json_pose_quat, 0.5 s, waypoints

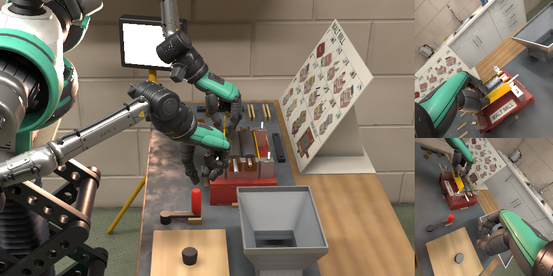R 414 -270 203, 0 0 -100, 82 57 0, 18, tips 15 31 124, 23 63 125, 6 64 125, -10 40 66, -21 39 60. L 472 -2 160, 6 -3 -100, -99 12 -6, 0, tips 15 -40 125, 24 -54 125, 7 -54 126, -10 -43 56, -22 -41 51. Base. Camera 386 -1298 858, 3 87 -49, 100 -4 0
{"right": {"position": [0.414, -0.270, 0.203], "rotation": [0.002, -0.465, -0.885, 0.000], "gripper": 0.018, "thumb": [0.015, 0.031, 0.124], "index": [0.023, 0.063, 0.125], "middle": [0.006, 0.064, 0.125], "ring": [-0.010, 0.040, 0.066], "little": [-0.021, 0.039, 0.060]}, "left": {"position": [0.472, -0.002, 0.160], "rotation": [0.010, -0.663, 0.748, -0.031], "gripper": 0.000, "thumb": [0.015, -0.040, 0.125], "index": [0.024, -0.054, 0.125], "middle": [0.007, -0.054, 0.126], "ring": [-0.010, -0.043, 0.056], "little": [-0.022, -0.041, 0.051]}, "base": [0.000, 0.000, 0.000]}

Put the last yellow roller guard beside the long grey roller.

{"right": {"position": [0.415, -0.270, 0.203], "little": [-0.022, 0.039, 0.060]}, "left": {"position": [0.471, -0.002, 0.151], "thumb": [0.015, -0.055, 0.120], "index": [0.022, -0.047, 0.122], "middle": [0.006, -0.046, 0.123], "little": [-0.021, -0.041, 0.052]}}
